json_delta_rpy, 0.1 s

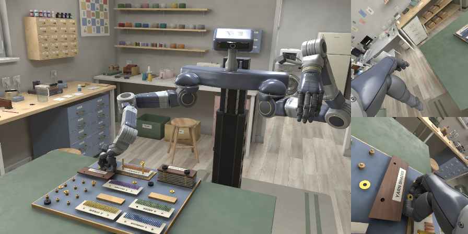R 452 -446 836, 1 0 -100, -25 -97 0, 6, tips 18 32 106, 18 62 107, 7 44 74, -10 40 66, -21 39 59. L 443 323 1211, 0 0 -100, -100 0 0, 96, tips 15 12 123, 21 -106 124, 4 -106 125, -13 -107 122, -28 -104 102. Base. Camera 1509 271 1482, -90 -34 -29, -36 93 3

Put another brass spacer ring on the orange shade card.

{"right": {"grip": 0.02, "index": {"index_x": 0.1, "index_y": -1.1, "index_z": 0.0}}}
